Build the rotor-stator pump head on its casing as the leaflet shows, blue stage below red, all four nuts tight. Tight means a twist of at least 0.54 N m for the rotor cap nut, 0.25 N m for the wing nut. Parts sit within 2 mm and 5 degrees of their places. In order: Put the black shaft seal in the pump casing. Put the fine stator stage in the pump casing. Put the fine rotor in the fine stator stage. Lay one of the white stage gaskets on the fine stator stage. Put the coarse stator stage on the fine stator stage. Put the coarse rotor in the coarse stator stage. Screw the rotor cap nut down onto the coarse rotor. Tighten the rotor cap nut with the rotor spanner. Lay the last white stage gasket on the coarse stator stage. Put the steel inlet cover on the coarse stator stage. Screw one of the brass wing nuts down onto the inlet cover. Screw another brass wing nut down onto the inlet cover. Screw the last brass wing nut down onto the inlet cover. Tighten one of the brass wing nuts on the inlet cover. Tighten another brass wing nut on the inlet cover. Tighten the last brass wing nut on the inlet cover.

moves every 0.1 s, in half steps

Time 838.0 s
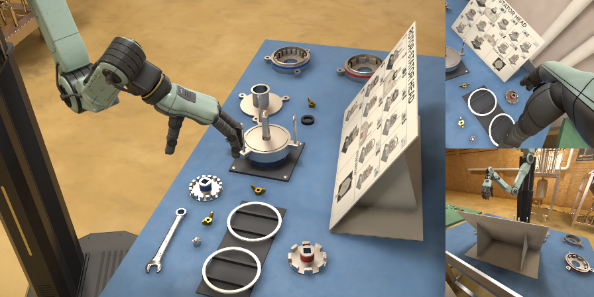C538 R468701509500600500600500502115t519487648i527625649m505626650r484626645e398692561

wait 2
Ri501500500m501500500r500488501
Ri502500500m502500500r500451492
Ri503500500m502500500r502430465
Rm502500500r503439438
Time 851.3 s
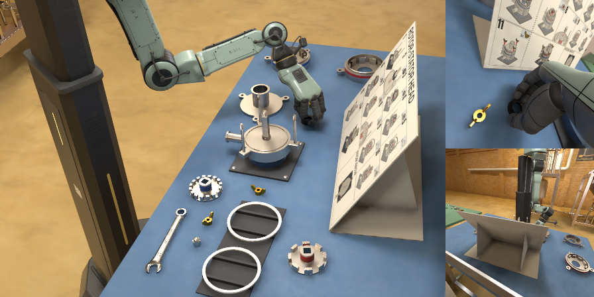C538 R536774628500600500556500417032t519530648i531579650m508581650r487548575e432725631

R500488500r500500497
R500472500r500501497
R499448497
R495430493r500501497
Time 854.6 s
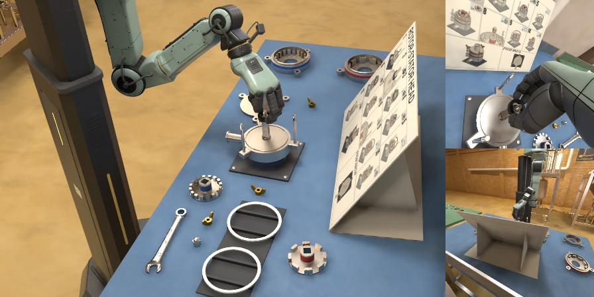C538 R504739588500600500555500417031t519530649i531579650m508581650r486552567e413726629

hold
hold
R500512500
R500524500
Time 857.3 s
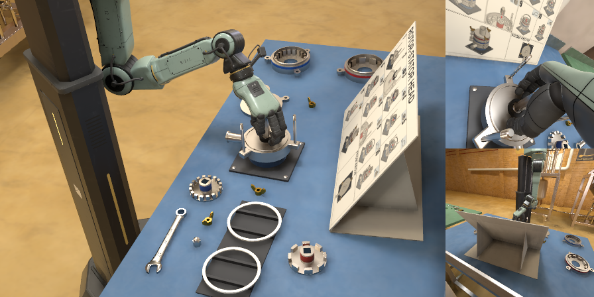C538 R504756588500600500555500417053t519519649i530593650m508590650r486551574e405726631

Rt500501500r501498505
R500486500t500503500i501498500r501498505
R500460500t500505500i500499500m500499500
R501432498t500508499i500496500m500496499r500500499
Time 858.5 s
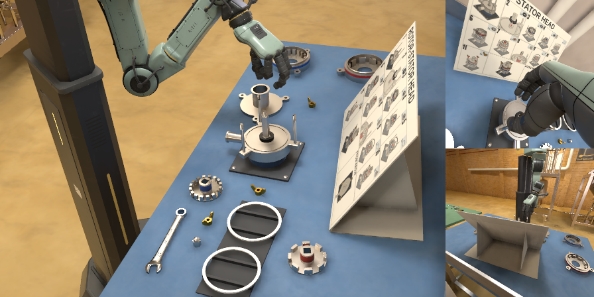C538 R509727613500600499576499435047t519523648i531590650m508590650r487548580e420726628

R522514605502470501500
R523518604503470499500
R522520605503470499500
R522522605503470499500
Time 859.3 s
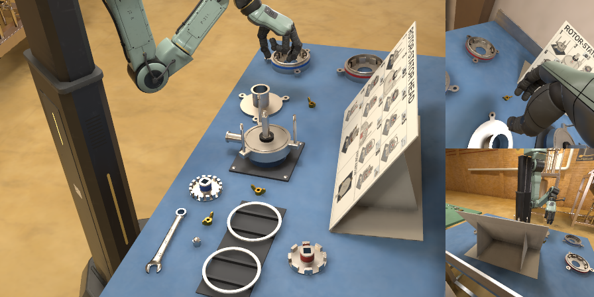C538 R519736659500600499596500473047t519523648i531590650m508590650r487548580e424726631

R521530603503470499500
R521530603503470499500
R522532601503470499500
R520536600503470499500
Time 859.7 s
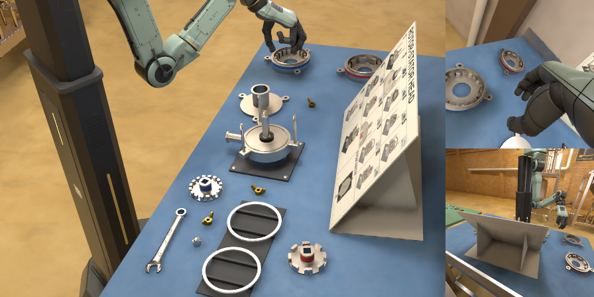C538 R523743682499600499600501496047t519523648i531590650m508590650r487548580e429725636

R520538600503470499500
R520540597503470499500
R520542593503472499500
R516542576503476499500
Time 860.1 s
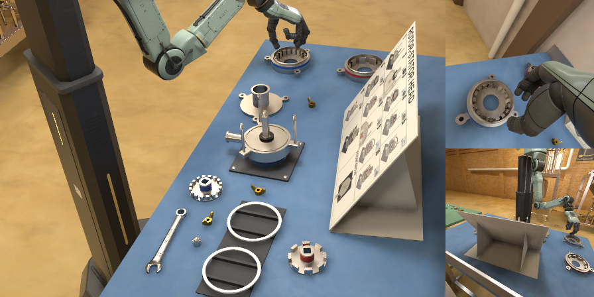C538 R527752702499600499598501517047t519523648i531590650m508590650r487548580e435724642

R511538553503482499500
R506528529503488499500
R501514510
hold
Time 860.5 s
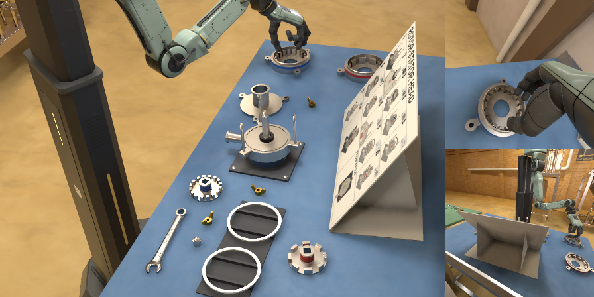C538 R528757708499600500597501524047t519523648i531590650m508590650r487548580e437723644

R500500500501500498500
hold
hold
Rt500497501i500504500m500501500
Rt500482502i500515499m500512500r499500506
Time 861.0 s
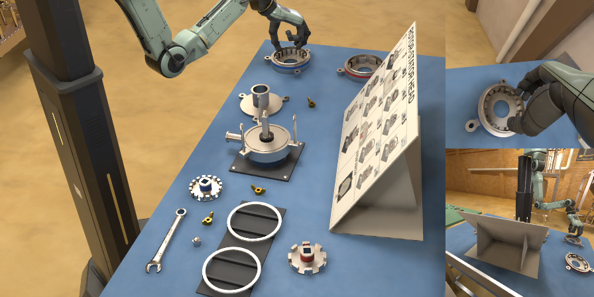C538 R528757708500600500597500524048t519522649i531590650m508590650r487548580e436723644

Rt500459496i499538493m499531496r498511532
Rt500445483i497554482m498550487r496555554
Rt501454479i497548478m497552479r498598537
Rt500473482r499588513
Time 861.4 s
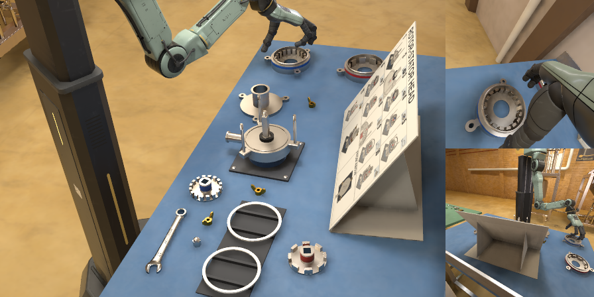C538 R528757708500600500597500524115t520468637i528644635m506639639r484598636e436723644

Rt500489490r500556488
Ri499504497m500505495r500520491
Rt500498497r500510494
R501504503t500506506i500498502m500496503r500499503
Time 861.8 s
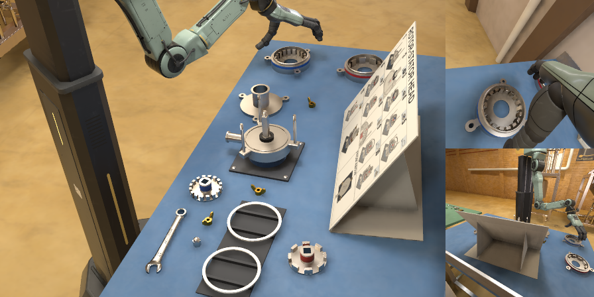C538 R528757708500600500597500524115t520457627i527655626m505655627r484654624e436723644

R503514511501500498500t500512510i500493507m500492508r500493507
R504528516501500494500i500490509m500489510r500489510
R506540517502500492500t500506504i500489509m500494506r500494505
R503550515501500494500i500494505m500496504r500495504
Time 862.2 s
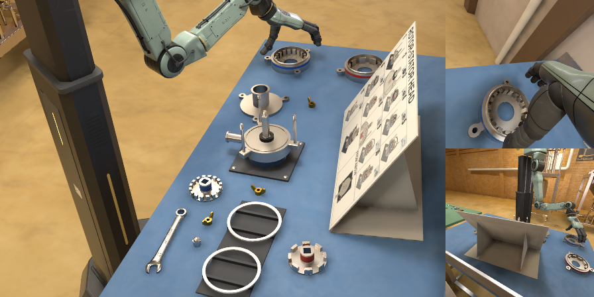C538 R530763711503600501597497524115t520468636i527646635m505645636r484646632e435723644

R500552507i500496503m500497503
R500546500501500498500
R500536500t500501500r500499501
R500524500t500501501
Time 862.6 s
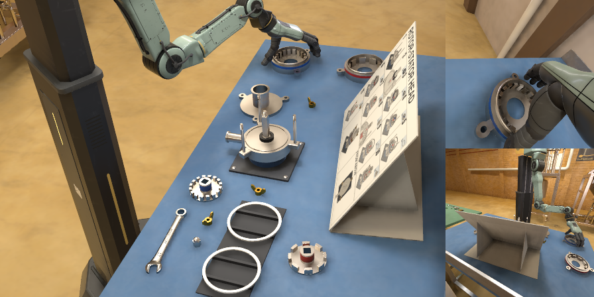C538 R530773712504600501597496524115t520468636i527642638m505642639r484643634e434724643

R500510500
hold
Ri500501500
Ri500498501m500499500
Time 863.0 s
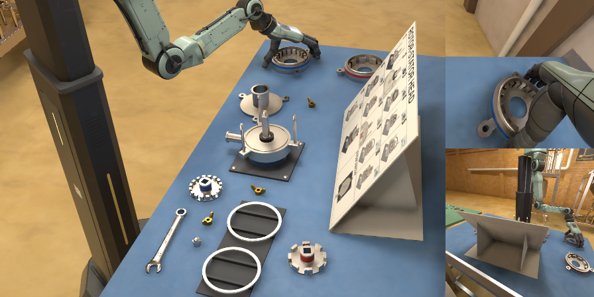C538 R530774712505600501597495524115t520470638i527642638m505642639r484643635e434724643

Rt500501500m500497502r500497502
Rt500504502i500495504m500495504r500495504
Rt500505503r500495504
Ri500496503m500495503r500495504
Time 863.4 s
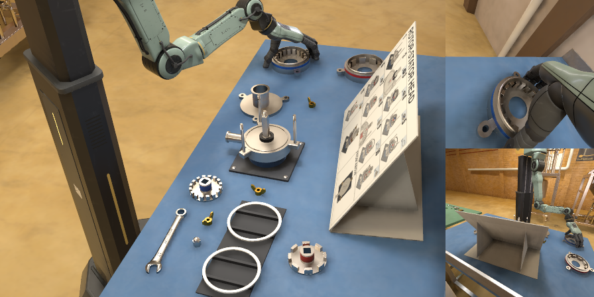C538 R530774712505600501597495524115t520473640i527638642m505637643r484638639e434724643

Rt500503502i500494504m500495504r500494504
Ri500494503m500495503r500494504
Rt500503501i500495503m500495503r500494503
Rt500503502i500499500m500494503r500494503
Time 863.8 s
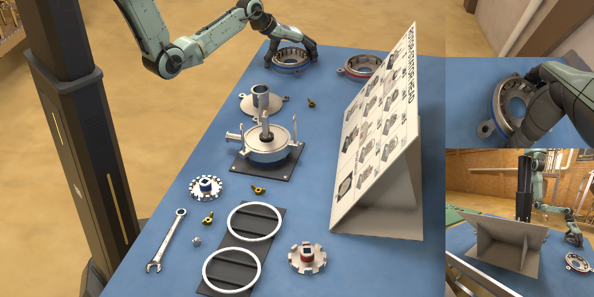C538 R530774712505600501597495524115t520477642i527633644m505631647r484631643e434724643

Rt500503502m500495503r500494503
Rt500504503m500495503r500495502
Rt500506503i500501500m500500499r500495501
Rt500506503r500495500
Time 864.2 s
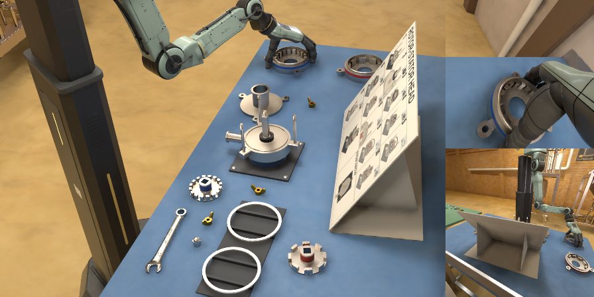C538 R530774712505600501597495524115t519480644i527634644m505630648r484624645e434724643

Rt500511503i500495502m500493501r500501500
Rt500525505i500485505m500487503r500501500
Rt501539505i500478506m500482503
Ri500479505r500495501
Rt501536504m500482502r500494501
hold
Ri499481505r500499500
hold
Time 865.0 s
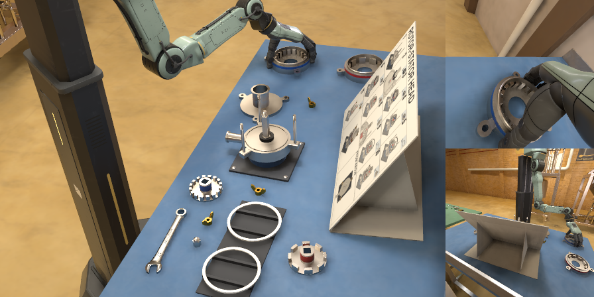C538 R530774712504600501597496525115t520486646i527631645m505630649r484624645e434724643

hold
Rt500534503i499479505m501480502
hold
Rt499533503i499477506m501478502r500496501
hold
Rt498532503r501494502
R503500502
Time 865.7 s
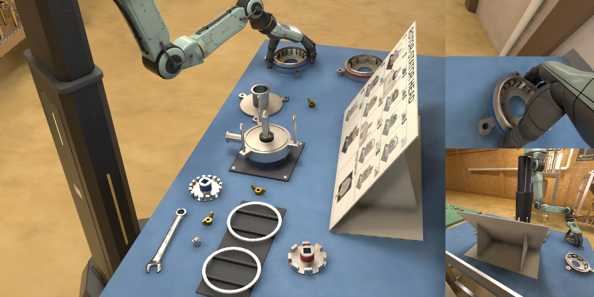C538 R529774712503600500597497525115t521488647i527634644m505631648r484625645e434724643

R503498502
R503494502
R503492502
R503490502t497531503i499476506r501494501
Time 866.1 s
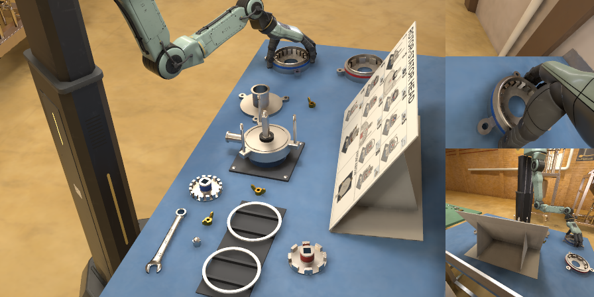C538 R529774712503600500597497525115t521487647i527633644m505631649r484625646e434724643

R503484502
R503480502
R502472501
R500464500502502497500
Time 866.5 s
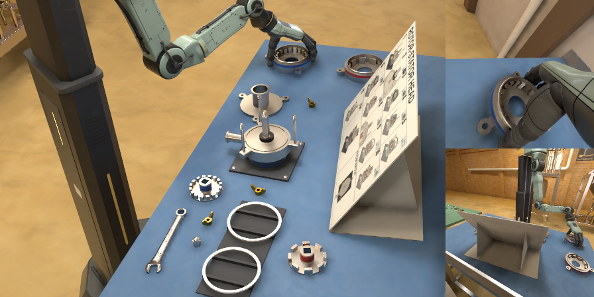C538 R530772712504600501597496524115t521487647i527633644m505631649r484624646e434724643

R498450499501504498500
R498446496501506498500t496530503m501477503
R499446495501508498500
R497448489500510500500
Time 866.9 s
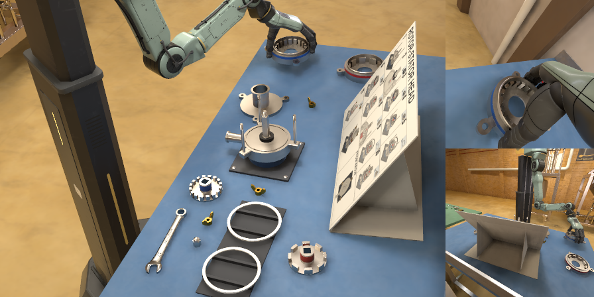C538 R530762711505600501598495519115t520487647i527633644m505631649r484624646e435724644

R497442482500510500500
R495440474500512500500
R492440465498514499500t495530503i499475506
R489438456498514499500
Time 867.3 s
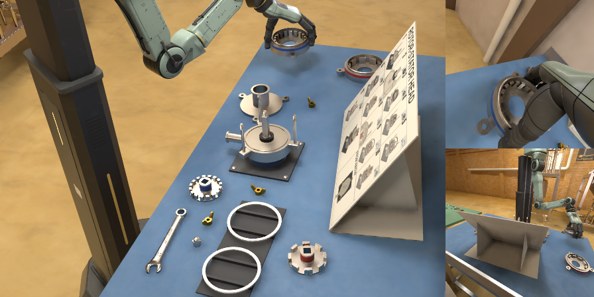C538 R528751704505600501599495509115t520487647i527633644m505631649r484624646e435724643

R486440448500514500500
R488442442500516500500
R485446438500518500500
R483452434499516502500t495529503r502494501
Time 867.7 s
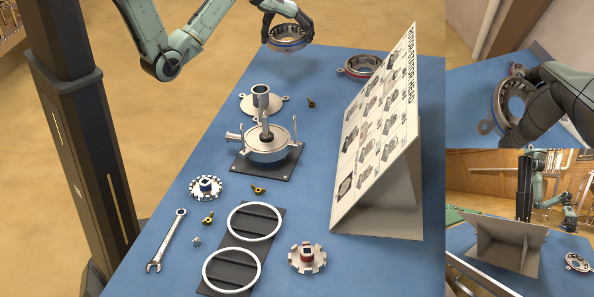C538 R526741692505600501600495497115t520487647i527633644m505631649r484624646e433724640

R483456430497516501500
R483460430498518499500
R484462428497518501500
R484464428497516501500
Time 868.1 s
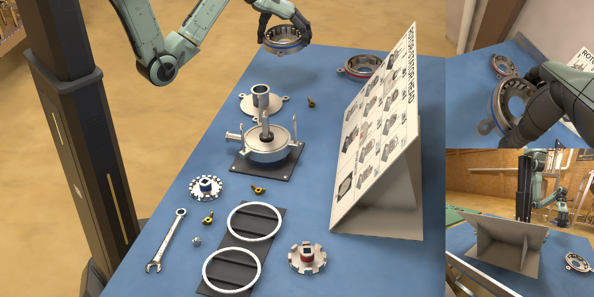C538 R522734676505600500599495484115t519487647i527633644m505631649r484624646e430725637

R483468425498516499500
R482472424499516502500
R481472426499516502500
R482474424498518499500
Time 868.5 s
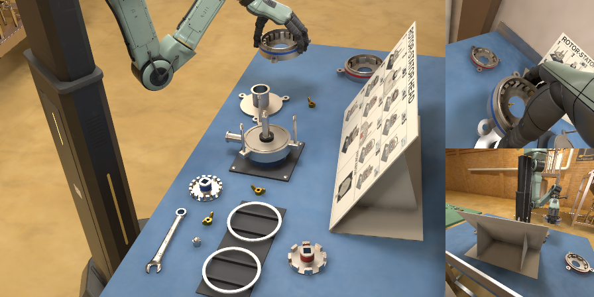C538 R519729660504600500596496472115t519487647i527633644m506631649r484624646e426726633

R483476425498518499500
R483476425497516501500
R482478424497516501500
R482480424498518499500t495528503m501476502r501493501
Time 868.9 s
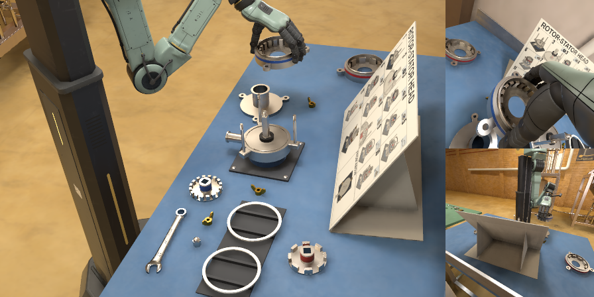C538 R515726643504600499591496459115t519487647i527633644m506631649r484624646e423726630

R482482424498518499500
R482484424497516501500
R482484424497516501500
R482486424498516499500
